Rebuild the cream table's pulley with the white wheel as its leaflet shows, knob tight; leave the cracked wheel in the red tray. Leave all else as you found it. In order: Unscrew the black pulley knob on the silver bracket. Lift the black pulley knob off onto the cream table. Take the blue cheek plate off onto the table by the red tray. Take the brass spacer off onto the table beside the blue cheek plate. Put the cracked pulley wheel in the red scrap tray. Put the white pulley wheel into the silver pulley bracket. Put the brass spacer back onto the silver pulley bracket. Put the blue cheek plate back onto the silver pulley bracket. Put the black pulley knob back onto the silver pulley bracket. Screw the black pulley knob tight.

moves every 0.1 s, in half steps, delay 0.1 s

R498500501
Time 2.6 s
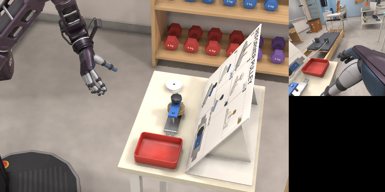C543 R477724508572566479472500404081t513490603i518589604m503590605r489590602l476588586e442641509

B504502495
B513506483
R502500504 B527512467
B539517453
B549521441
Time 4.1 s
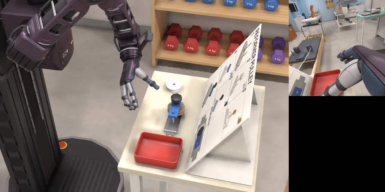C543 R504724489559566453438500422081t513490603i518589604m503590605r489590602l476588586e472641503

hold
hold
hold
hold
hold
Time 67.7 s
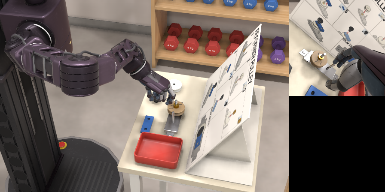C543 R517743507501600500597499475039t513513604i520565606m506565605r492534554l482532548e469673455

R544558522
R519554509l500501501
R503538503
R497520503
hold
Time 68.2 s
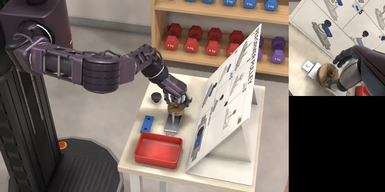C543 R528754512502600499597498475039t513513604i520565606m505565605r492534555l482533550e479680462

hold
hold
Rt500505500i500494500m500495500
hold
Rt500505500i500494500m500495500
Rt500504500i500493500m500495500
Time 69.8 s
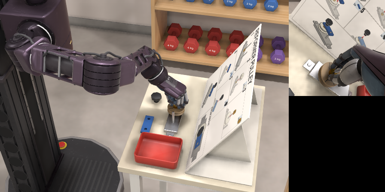C543 R528754512502600499597498475012t513526605i520550606m505551606r492534555l482533550e479681462

R498496501t500508498i499494498m500495498r500500497l501500498
R498490501l501500498
R499472503r500500498l501500498
R499446503r500500498l500500498e487458499
R480436504
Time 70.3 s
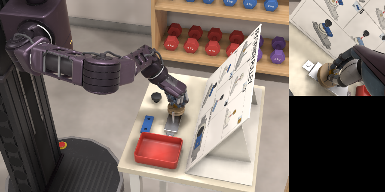C543 R528752512502600499597498475010t513526604i520548605m505550605r492534552l483533547e478680462

R452450510r500500498l500500498
R427478517e485466500
R413508520t501509497r500501498l500501498e496470511
R423542518t502511496m500495497e514486527
R450578511t502512496i499494498m500494497r500501498e531526526
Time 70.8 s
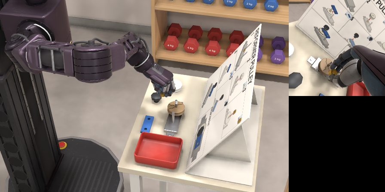C543 R515744515502600499597498475010t512526604i520548605m505550605r492534549l482533544e475670462

R476590506t501510497i499495498m500495498l500501499e537554519
R493580503r500501499e529562507
R498556501e518546505
R499534503r499501499
R499514503t501507498m500496498
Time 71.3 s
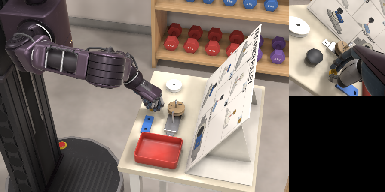C543 R509762516502600499597498475010t513526604i520548605m505550605r492535547l482535543e482680466

hold
R498500501i499496499
Rt501508498
hold
Rt501506499i499497499m499497499
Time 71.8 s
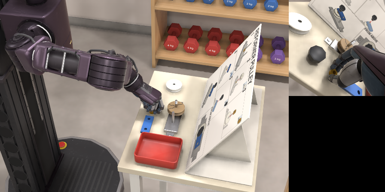C543 R509764516502600499597498475011t513526604i520548605m506550605r491536547l482535543e482682466

Rt500502500i500499500m500499500
Rt500499500i500501500m500501500
Rt500497500i500503500m501503500
R499496503t500495500i500505500m500505500
R499482503t500482500i500520500m500517500r500500503l500500502
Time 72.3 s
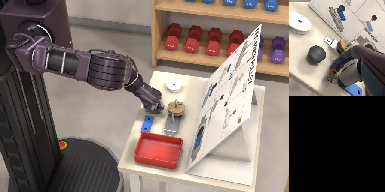C543 R509764516502600499597498475014t513524604i521550606m506552605r491536547l482535543e482682466

R499464503502498499500t500472500i500528500m500526500r500499503l500499503
R502442499508488499500t500480500i499523499r500498506l501498505
R507426497515480500500t500491499r500500503l500499503
R519420494518474501500r500500503l500500502e430460439
R534426494520472502500l500500501e432476442
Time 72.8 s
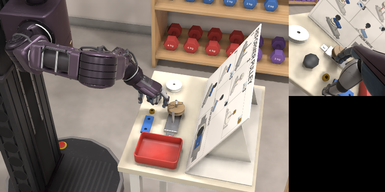C543 R510754515502600505598499482067t513499605i520579605m506578605r491534552l482533547e475675460

R559450490520472502500r500500502l500500501e447506449
R574482485522472501500l500500501e473528468
R572520484522472501500l501500501
R557548486522472499500r500499501e506550489
R534562492520472500500e505560487
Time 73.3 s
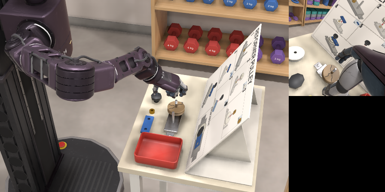C543 R525746513496597525600502510068t513499604i520580605m506579605r491535554l482533549e466678450

R515558495518476501500l500500501e504556489
R504546498513486501500e500550489
R500534500
R498520501
hold
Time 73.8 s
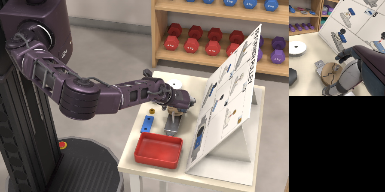C543 R528757512491593535597500524068t513499604i520580605m506579605r491534555l482533550e466688448

R499500503
hold
hold
Rt500506500i500494500m499495500
hold
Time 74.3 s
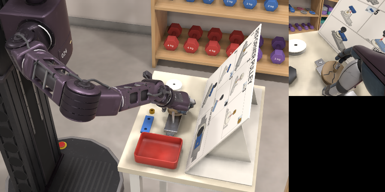C543 R528758512491593535597500523067t513499604i520579605m506579605r491534555l482533550e466689448

Rt500506500i500494500m500495500
Rt500506500i500494500m500495500
Rt500505500i500494500m500495500
Rt500505500i500495500m500495500
Rt500501500i500499500m500499500
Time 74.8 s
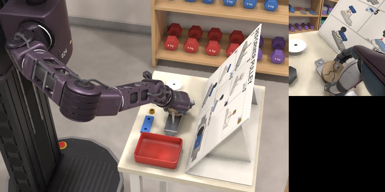C543 R528758512491593535597500523051t513507604i520570605m505571605r491534555l482533550e466689448

Rt500508500i500497500m500497499l500500499
Rt501516499i499493500m500494499r500500498l500500498
Rt501521498i499491500m500492499l501500498
R499496503t501519498r500500497l501500498
R499490503t501519497i499489499m500491498l501501498
R499476503m500490498r500500498
R499458503r500500498l500500498
R498444501
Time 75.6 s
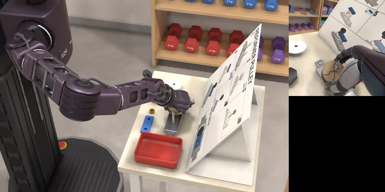C543 R528756512491593535597500523049t513509604i520570605m505570605r491534552l482534547e466688448

R498440501i499490499r500500498l500500498
R494446485500504500500
R481458456500514500500r500501498l500501498
R469472424500524500500
R462486403500528500500
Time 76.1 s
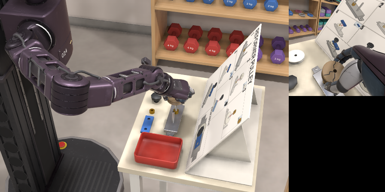C543 R527743508493593535598500519049t513509604i520570605m505570605r492534549l482534544e460681445

R460496393500528500500
R459502391498526501500r500501499
R459512396498528501500
R462530401500528500500
R470544421500528500500e437542486
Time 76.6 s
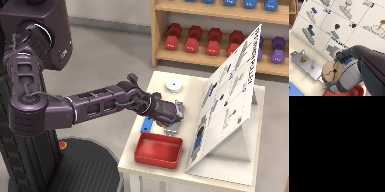C543 R518742481502593536600500495049t513509604i520570605m505570605r492535548l482535543e436687434

R483550455498526501500e466536491
R493538483498520501500e490522498
R499518498498512501500e497506499
R501504502
hold
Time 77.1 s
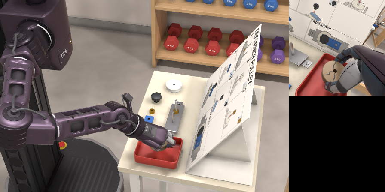C543 R514752470509593535597500476049t513509604i520570605m505570605r492535548l482535543e428694432

hold
R498514512
R497530519
R498544516
R500548509
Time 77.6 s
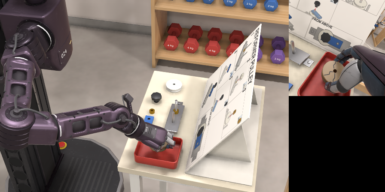C543 R513755471509594534597500475049t513509604i520570605m505570605r492535548l482535543e429695432

R500536504
R499520503
hold
R499502503
hold
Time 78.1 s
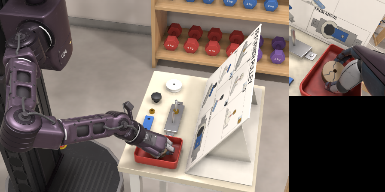C543 R513762472509594534597500475049t513509604i520570605m505570605r492535548l482535543e432697432

hold
Rt501515498i499492499m500493499r500501499
R501500502t500505500i500497500m500498500r500501500
Rt500499500i500501500m500501500r500499500
R501494502t500497500i500503500m500503500r500499500
R499468503t500496500i500505500m500505500
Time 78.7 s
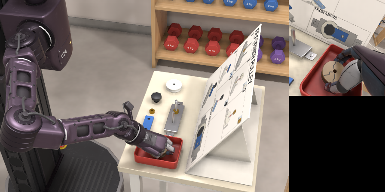C543 R513762472509594534597500475051t512507604i520570605m505571605r492535547l482535543e432697432

R500438504502498499500t500491500i500510500m500510500r500500503l500500501
R503418518504496498500t500493500i500507500m500507500r500499503l500499505e487472499
R508414538506494499500t500496500m500503500r500499506l500499503
R514432568508494499500
R520458592508492499500l500500501
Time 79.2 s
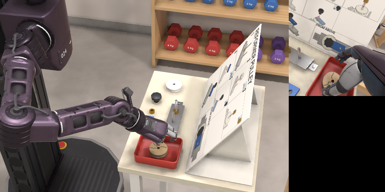C543 R514748476509593537597500478069t512498604i520580605m505580605r492534551l482534547e430692432

R522482606508492499500t500501500r500500502
R524494612508492499500e583484525
R522500612510492498500l501499503
R522500612510492498500r500500501
R522500612508494499500
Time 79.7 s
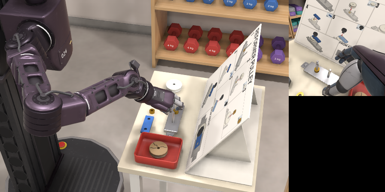C543 R520742501507590544599500484068t512499604i520580605m505580605r492534555l482533548e448688437

R523500610508494499500e583506547
R523506610510492498500e583510556
R521516609510492498500
R519538594508494499500
R515560574508494499500
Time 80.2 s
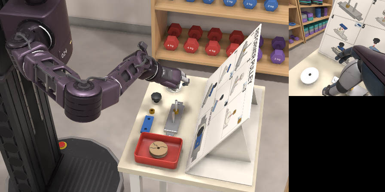C543 R525743530504586551600500491068t512499604i520580605m505580605r492534556l482533550e470691450

R508564544510492498500
R503554518510492498500
R499530503
R498510501
hold
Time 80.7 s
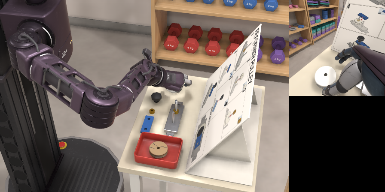C543 R527756540502582557600500496068t512499604i520580605m505580605r492534556l482533550e476704456

hold
R500504515i500499500e508502509
R501512528e518508521
R503526532
R501536523
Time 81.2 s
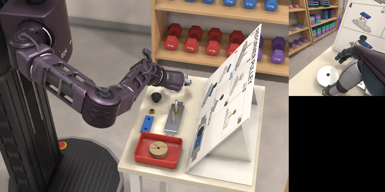C543 R528757543502582557600500496067t512499604i520579605m505580605r492534556l482533550e477705458

R498530512
R498520505
hold
hold
hold
